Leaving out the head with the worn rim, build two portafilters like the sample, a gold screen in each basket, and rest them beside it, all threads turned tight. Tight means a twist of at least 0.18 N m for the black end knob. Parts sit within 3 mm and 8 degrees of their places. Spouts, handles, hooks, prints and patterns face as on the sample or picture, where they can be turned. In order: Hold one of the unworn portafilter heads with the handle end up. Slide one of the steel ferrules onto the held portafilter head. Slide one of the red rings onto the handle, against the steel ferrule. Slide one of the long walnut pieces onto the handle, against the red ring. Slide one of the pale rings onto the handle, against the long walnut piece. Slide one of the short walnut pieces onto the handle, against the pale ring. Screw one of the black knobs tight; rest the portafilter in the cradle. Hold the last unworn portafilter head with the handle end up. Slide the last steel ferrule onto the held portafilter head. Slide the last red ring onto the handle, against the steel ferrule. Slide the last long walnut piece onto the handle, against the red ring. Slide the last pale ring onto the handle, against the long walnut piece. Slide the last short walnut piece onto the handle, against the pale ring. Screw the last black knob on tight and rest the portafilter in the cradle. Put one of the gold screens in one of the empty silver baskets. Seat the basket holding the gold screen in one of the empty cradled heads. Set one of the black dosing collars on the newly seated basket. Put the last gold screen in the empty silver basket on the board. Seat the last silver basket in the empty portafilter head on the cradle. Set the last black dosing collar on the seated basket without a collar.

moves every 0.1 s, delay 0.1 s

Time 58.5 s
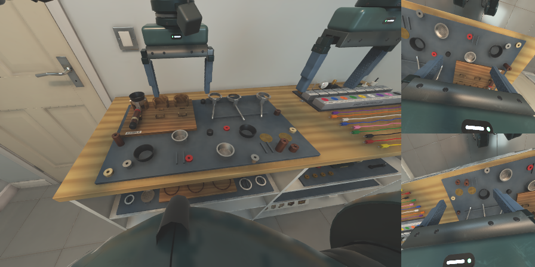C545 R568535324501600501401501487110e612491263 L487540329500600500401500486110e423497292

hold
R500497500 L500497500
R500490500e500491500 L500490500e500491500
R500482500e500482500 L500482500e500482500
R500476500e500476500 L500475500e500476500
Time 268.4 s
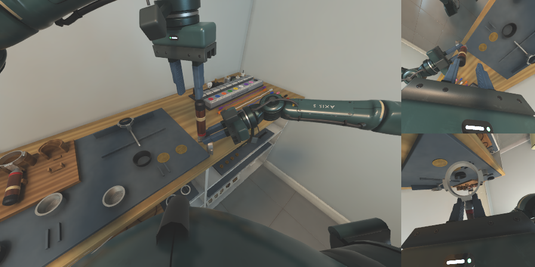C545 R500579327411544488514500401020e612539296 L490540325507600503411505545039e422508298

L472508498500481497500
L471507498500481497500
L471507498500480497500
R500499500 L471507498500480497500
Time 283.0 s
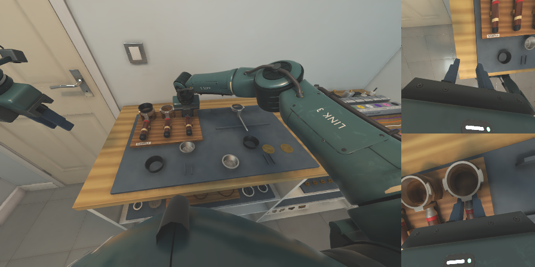C545 R484603391497592539599499511020e539533321 L405561321505596529598500483039e365531244

hold
R500500500
hold
hold
hold
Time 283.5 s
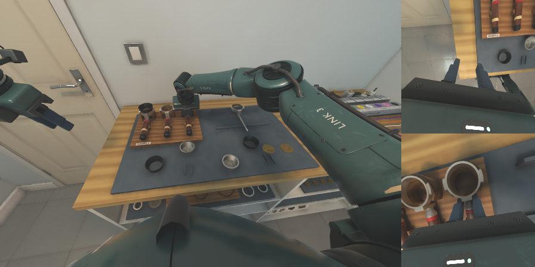C545 R484603391497592539599499511020e539533321 L405561321505596529598500483039e365531244

hold
hold
R500500499500500500510
R500500499500500500509
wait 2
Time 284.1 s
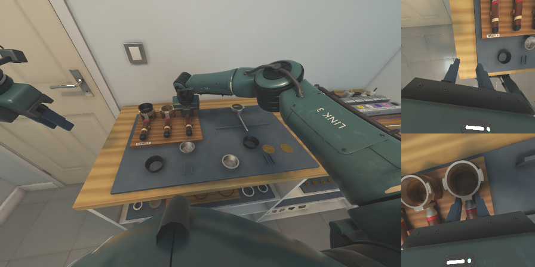C545 R484603391497592539599499511029e539532321 L405561321505596529598500483039e365531244

R501494498
R501484493
R505473487
R513465481499499500500
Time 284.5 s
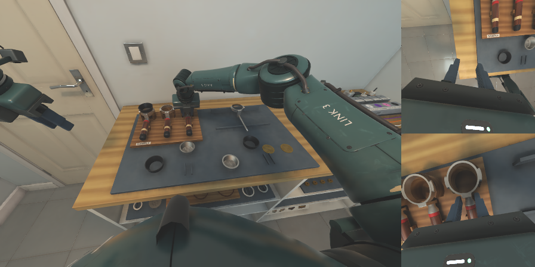C545 R484598389497592539599499511029e541530321 L405561321505596529598500483039e365531244

R524466477499497500510
R535474476498496500500
R542482476498495499500
R545484476498495499500
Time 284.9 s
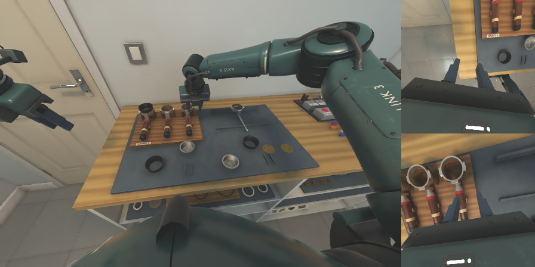C545 R495586379495592538599499515039e556518320 L405561321505596529598500483039e365531244

R546484475498495499500
R546484475497495500500
R545485475497494500500e549490479
R545484476498494499500e547492476
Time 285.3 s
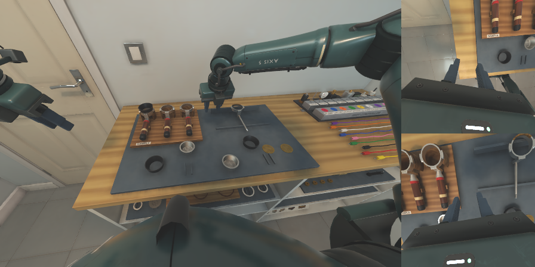C545 R513579369493593535597499522039e578512314 L405561321505596529598500483039e365531244

R545484476498495499500e546496473
R546485476498495499500e544500471
R545485476497495500500
R545484475497495500500
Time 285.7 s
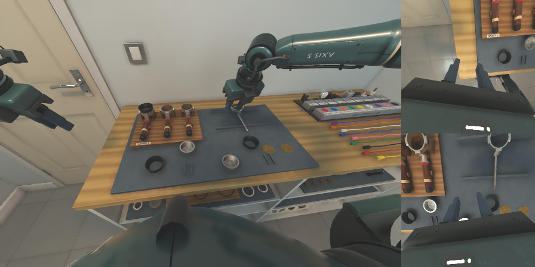C545 R532573359491594533595499530039e597510302 L405561321505596529598500483039e365531244

R545484475498494499500
R545484475498494499500
R544485477498495499500
R541486479498495499500
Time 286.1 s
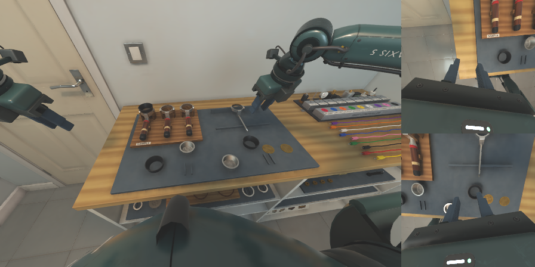C545 R550566348488595529593500537039e614514288 L405561321505596529598500483039e365531244

R534488482498496499500
R525491487498497500500
R515495492
hold
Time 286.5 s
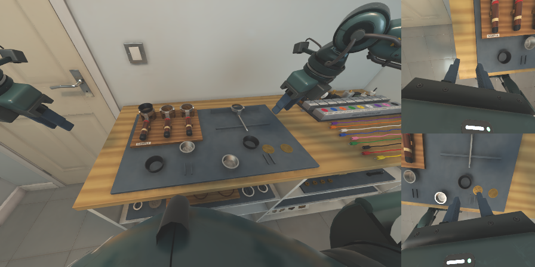C545 R563561341487596527591501542039e623521276 L405561321505596529598500483039e365531244

R502500499500500499500
R500500500
hold
B500500497
